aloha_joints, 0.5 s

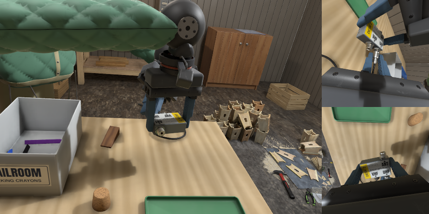R joints 95 23 -88 78 -88 95 81, 914 -42 109, 2 -2 -100, -44 -90 1, 75. L joints 63 33 -56 106 69 -51 -124, 848 -37 104, 44 -76 -48, -32 -63 70, 17. Torso joints 521. Camera 1194 -400 372, -58 68 -44, 72 69 10
[1.094, 0.584, -0.978, 1.851, 1.204, -0.890, -2.170, 0.15, 1.665, 0.409, -1.534, 1.361, -1.543, 1.659, 1.414, 0.68, 0.521]

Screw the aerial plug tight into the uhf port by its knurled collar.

[1.411, 0.508, -1.344, 1.917, 0.695, -1.391, -2.344, 0.07, 1.664, 0.414, -1.534, 1.370, -1.551, 1.649, 1.421, 0.56, 0.521]
